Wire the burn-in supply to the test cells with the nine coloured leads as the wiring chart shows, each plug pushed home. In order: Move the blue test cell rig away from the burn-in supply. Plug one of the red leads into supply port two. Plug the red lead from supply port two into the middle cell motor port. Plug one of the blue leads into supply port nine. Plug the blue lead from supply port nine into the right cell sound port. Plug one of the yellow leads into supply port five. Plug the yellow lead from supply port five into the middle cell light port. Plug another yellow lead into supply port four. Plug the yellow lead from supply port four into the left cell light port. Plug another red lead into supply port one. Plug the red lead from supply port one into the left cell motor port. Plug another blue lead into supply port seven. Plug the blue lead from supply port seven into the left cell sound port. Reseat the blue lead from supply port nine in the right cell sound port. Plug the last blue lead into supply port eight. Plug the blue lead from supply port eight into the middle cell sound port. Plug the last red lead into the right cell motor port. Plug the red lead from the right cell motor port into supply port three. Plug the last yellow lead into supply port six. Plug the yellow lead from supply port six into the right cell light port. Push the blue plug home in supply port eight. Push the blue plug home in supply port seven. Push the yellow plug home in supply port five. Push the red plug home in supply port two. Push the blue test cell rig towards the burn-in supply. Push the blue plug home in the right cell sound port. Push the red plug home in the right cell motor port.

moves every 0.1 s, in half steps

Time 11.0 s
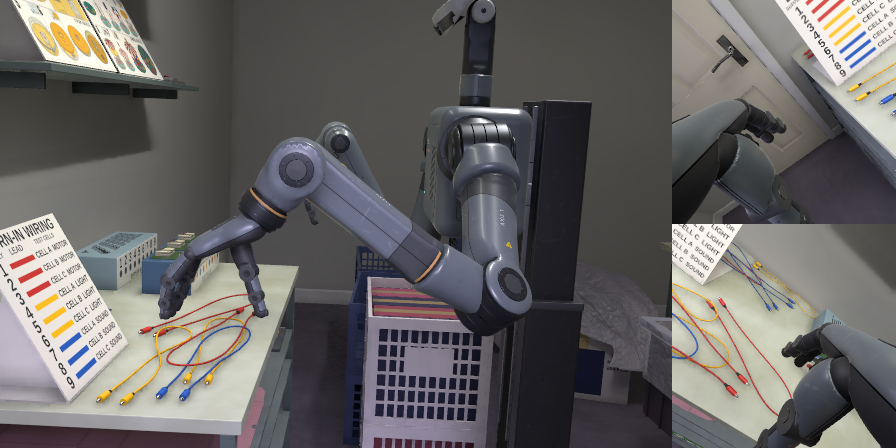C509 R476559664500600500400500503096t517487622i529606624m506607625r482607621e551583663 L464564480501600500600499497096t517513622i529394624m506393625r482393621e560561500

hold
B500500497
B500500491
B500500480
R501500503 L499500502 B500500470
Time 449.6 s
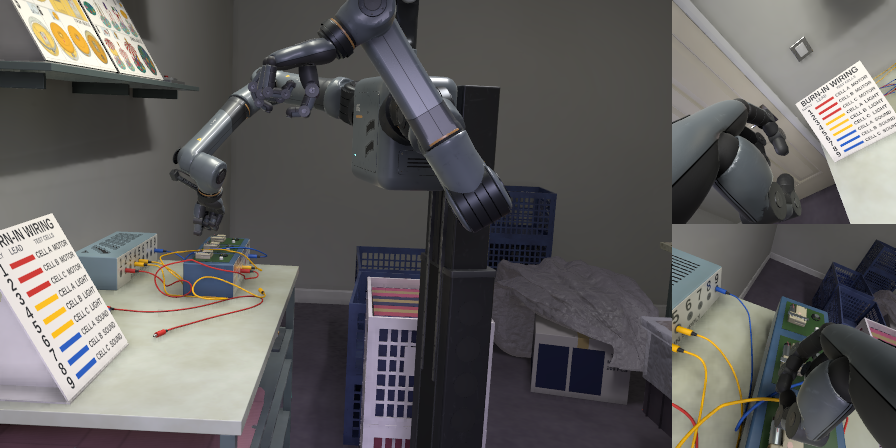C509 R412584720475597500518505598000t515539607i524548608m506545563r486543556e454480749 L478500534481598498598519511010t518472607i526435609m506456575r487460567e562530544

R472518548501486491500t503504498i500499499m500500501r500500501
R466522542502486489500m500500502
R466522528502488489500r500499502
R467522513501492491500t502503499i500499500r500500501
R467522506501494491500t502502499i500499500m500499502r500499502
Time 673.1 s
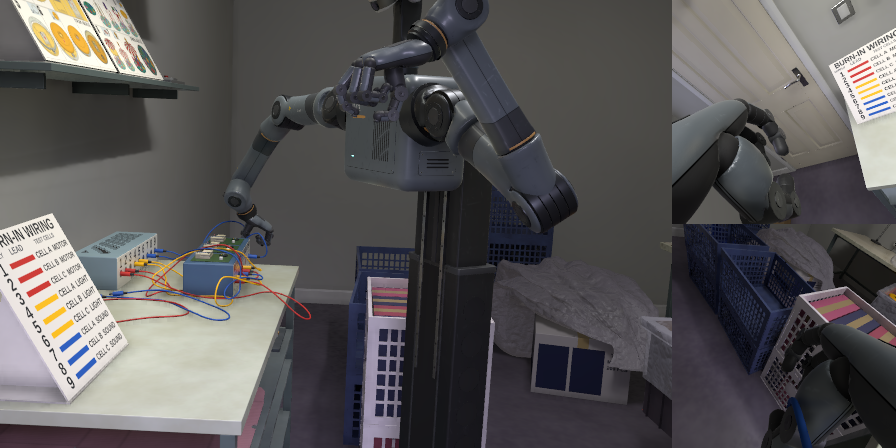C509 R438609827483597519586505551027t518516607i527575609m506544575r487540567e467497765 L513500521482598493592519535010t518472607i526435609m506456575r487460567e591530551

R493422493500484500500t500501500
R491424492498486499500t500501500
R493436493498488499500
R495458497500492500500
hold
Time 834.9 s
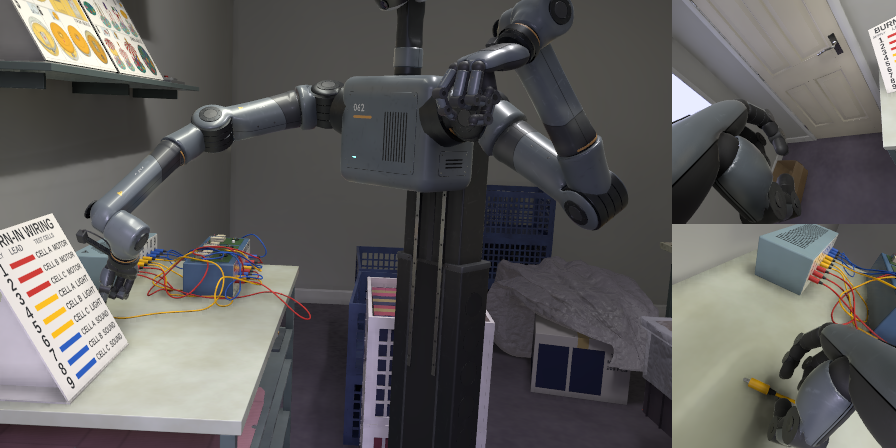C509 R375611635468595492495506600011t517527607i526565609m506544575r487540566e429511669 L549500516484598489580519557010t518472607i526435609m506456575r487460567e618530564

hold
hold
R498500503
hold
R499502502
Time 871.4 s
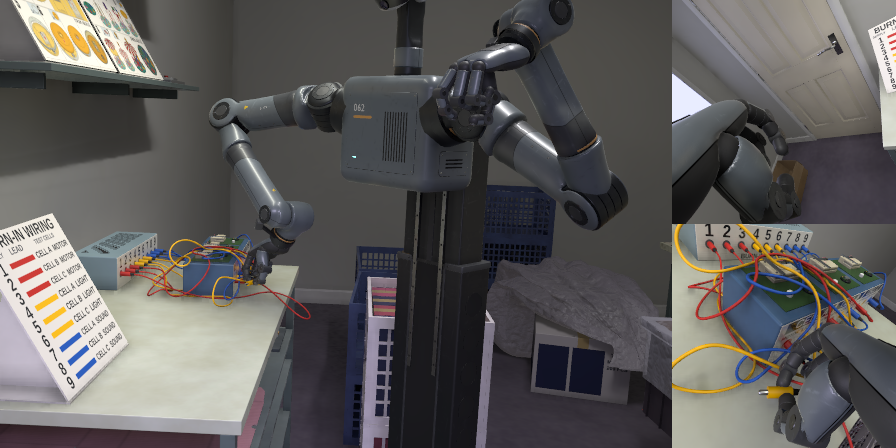C509 R453607684480596481449506586000t515535608i525554610m506545563r486543557e430506718 L549500516484598489580519557010t518472607i526435609m506456575r487460567e618530564

R496528388500470500500
R497534416500476500500
R500538447500484500500t503509496i499491494
R500530476t503511495i499490493 L501498503
R502520494t503509496i499491494
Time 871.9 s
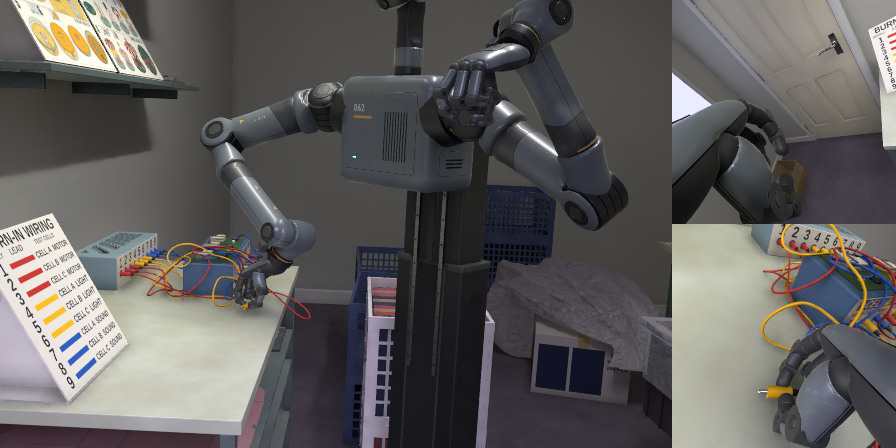C509 R453616664483596478434505575000t515535608i525554610m506545563r486543557e429518703 L549500516484598489580519557010t518472607i526435609m506456575r487460567e618530564

R500516500t503508496i499492495
R499514502t503506498i500494497
R499508502t501502499i500498499
Rt500499500i500501500
Rt500499500i500501500
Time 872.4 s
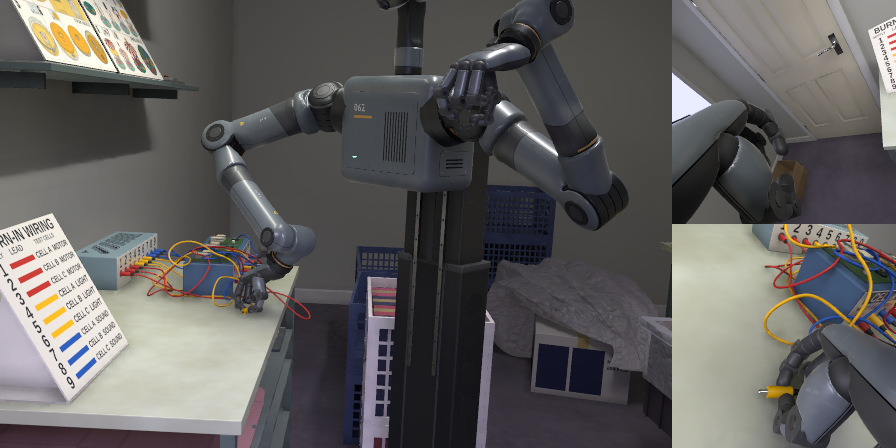C509 R453618664483596478434506575000t515534608i525555610m506545563r486543557e429519702 L549500516484598489580519557010t518472607i526435609m506456575r487460567e618530564

Rt500498500i500502500
Rt500497500i500502500
Rt501494501i501507500m500500502r500499502
Rt501489502i501512499m500500506r500499505
Rt502489502i501512499m500500507r500497507
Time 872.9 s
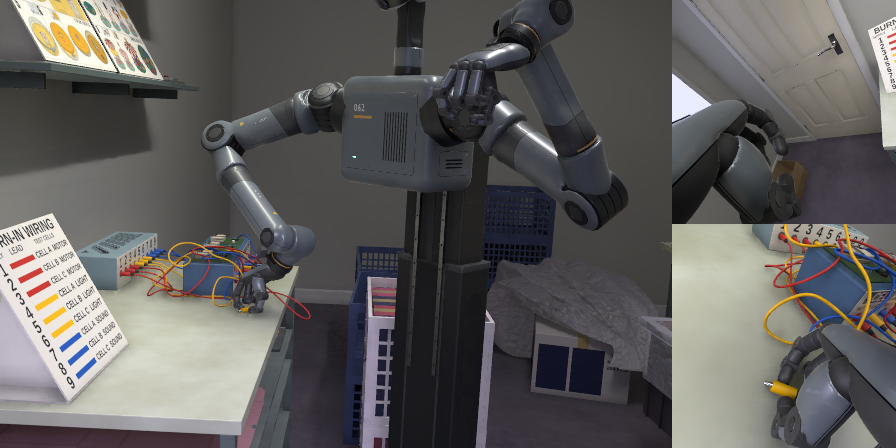C509 R453618664483596478434506575008t516529607i525562610m506545565r487542558e429519702 L549500516484598489580519557010t518472607i526435609m506456575r487460567e618530564

Rt502491501i501509498m500500506r500498507
R500500500t502494500i500500499m500500505r500499505
R502488501500498500500i500497500m500499505r500500503
R502476504499494502500t501499499
R503478509499486502500t500505500i500498501r500500501
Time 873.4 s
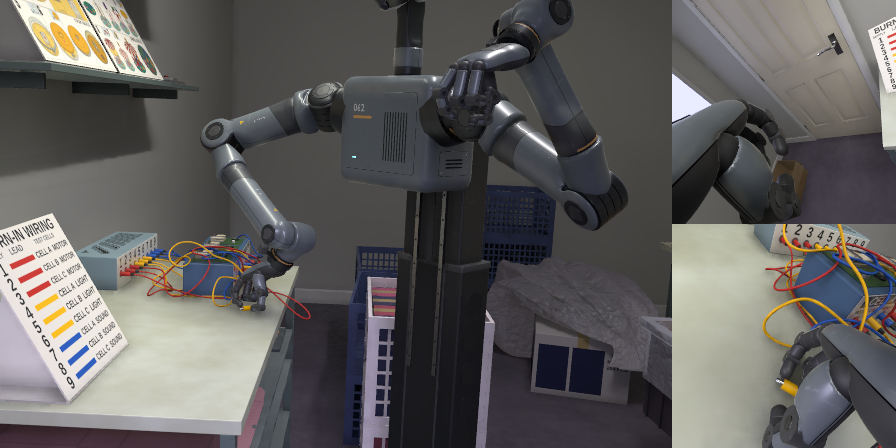C509 R453616665484596477432506573019t518520608i526566609m506544574r487540566e429517703 L549500516484598489580519557010t518472607i526435609m506456575r487460567e618530564

R506486516497478501500t499507499
R505490521496474502500i500499500
R507494522496474502500t499504500e496478509
R506496516496478502500e489476480
R503496509496484502500e484474455
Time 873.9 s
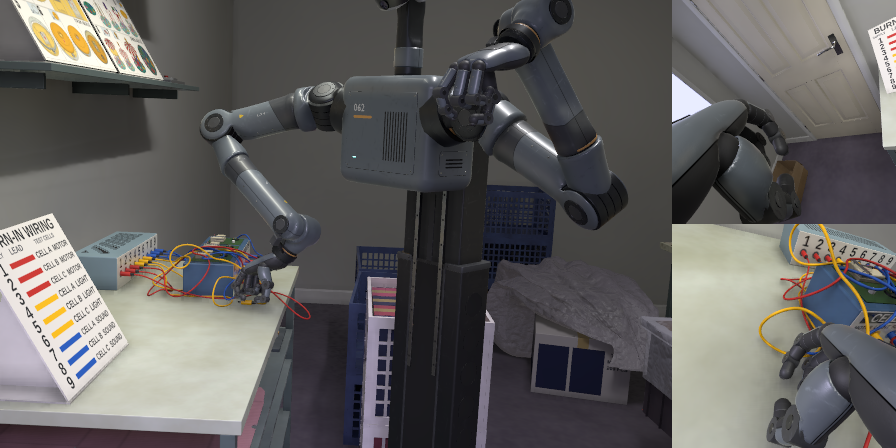C509 R455613669488595470418507556011t517527607i526565609m506544575r487540566e427511704 L549500516484598489580519557010t518472607i526435609m506456575r487460567e618530564

R499496504e491484467
Re497494486
hold
hold
R504488512503500499500
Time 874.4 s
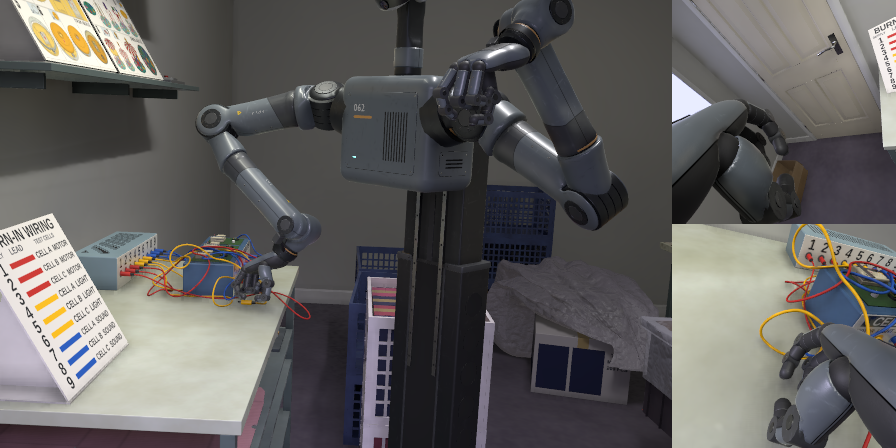C509 R455613670488595469416507554011t517528608i526565609m506544575r487540566e426509700 L549500516484598489580519557010t518472607i526435609m506456575r487460567e618530564

R509476523
R511466530506500499500
R513460533506500499500
R512466532506500499500
R507476522
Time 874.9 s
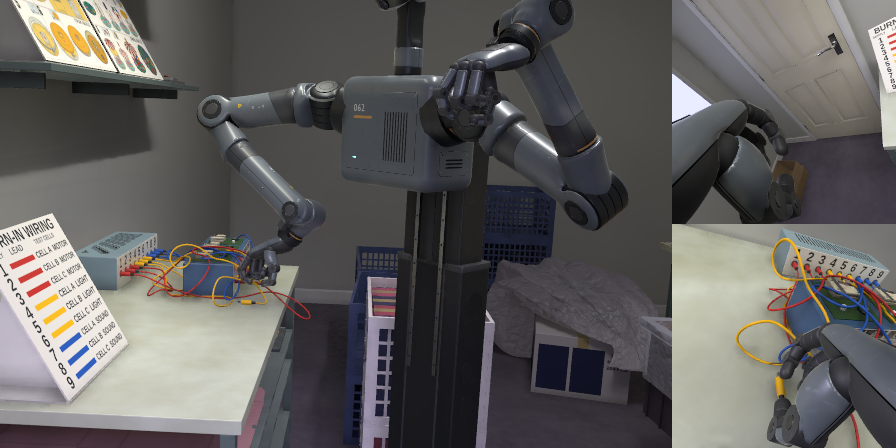C509 R458604678490596474416506554010t517528608i526565609m506544575r487540566e426502706 L549500516484598489580519557010t518472607i526435609m506456575r487460567e618530564

R504488512
hold
hold
hold
R497486501500512500500
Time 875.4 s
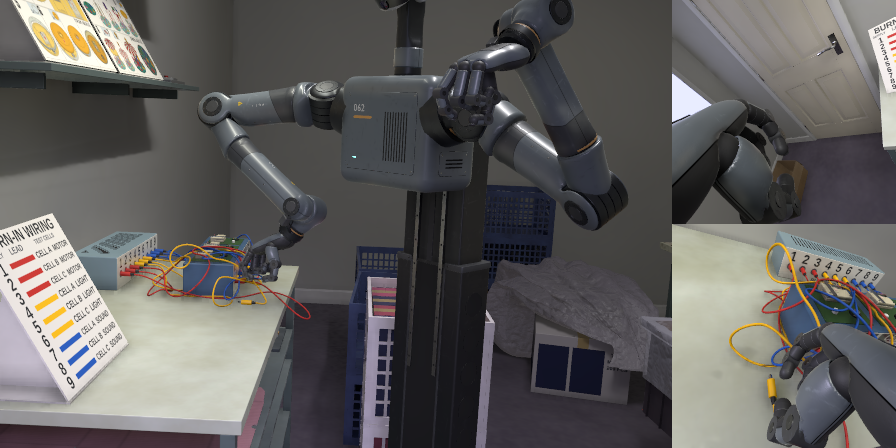C509 R458603679490596474416505554010t517528608i526565609m506544575r487540566e426501707 L549500516484598489580519557010t518472607i526435609m506456575r487460567e618530564

R493474503500526500500
R492476504500538500500
R494484505497544501500
R494492505497548501500
R495498504497550501500
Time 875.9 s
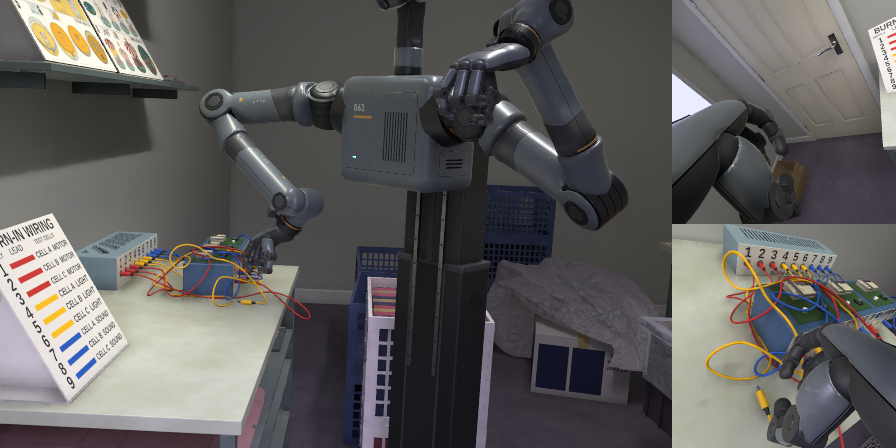C509 R456598680481596479440506580010t517528608i526565609m506544575r487540566e427499710 L549500516484598489580519557010t518472607i526435609m506456575r487460567e618530564

R498502503499550502500
R501504503499548502500
R502508501497548501500e501512491
R504512501497548501500e501514491
R507518497499548502500
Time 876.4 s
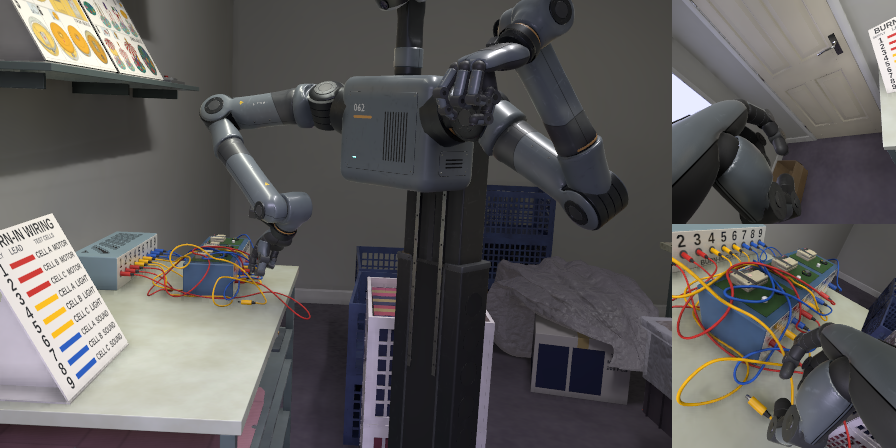C509 R456599681471595489483506598010t517528608i526565609m506544575r487540566e427503709 L549500516484598489580519557010t518472607i526435609m506456575r487460567e618530564

R509524497499548502500
R508536496499546502500
R508546496499542502500
R508550496497530501500
R507546497498518499500
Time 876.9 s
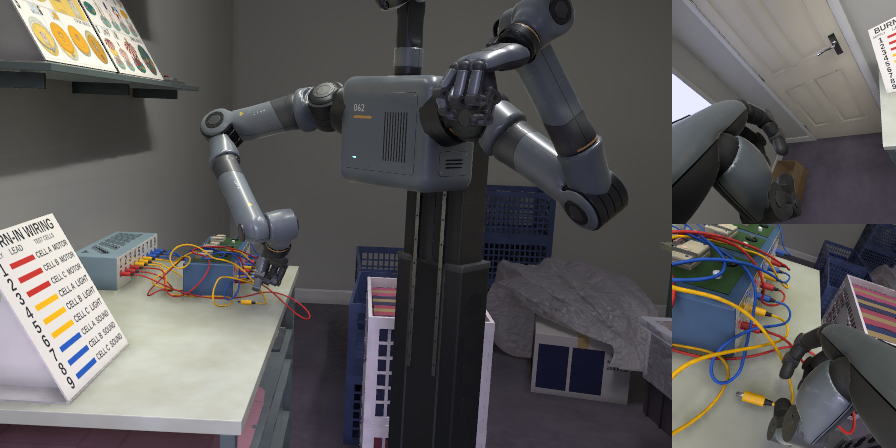C509 R458610680468595501522507597010t517528608i526565609m506544575r487540566e428513706 L549500516484598489580519557010t518472607i526435609m506456575r487460567e618530564

R503528499
R500510500500502500500
hold
hold
R484506501
